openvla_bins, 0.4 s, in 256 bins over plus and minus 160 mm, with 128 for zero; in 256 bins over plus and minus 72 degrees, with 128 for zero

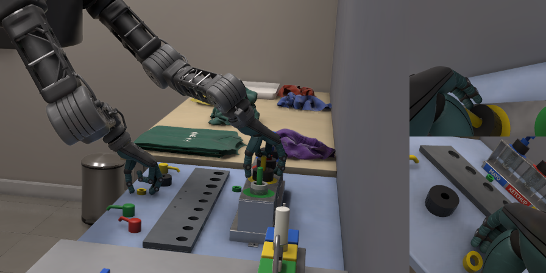R -174 144 1719, -4 97 23, 100 2 9, 40, tips 15 19 125, 24 74 125, 6 74 126, -10 40 66. L 145 86 1538, -4 97 23, -93 5 -37, 66, tips 15 -6 125, 24 -88 126, 6 -88 125, -10 -40 66. Base. Camera 559, 4 -97 -23

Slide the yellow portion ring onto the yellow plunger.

128 128 128 128 128 128 106 128 128 128 128 128 128 128 128 128 128 128 128 128 128 128 128 126 127 176 128 128 128 128 128 128 128 128 128 128 128 128 128 128 128
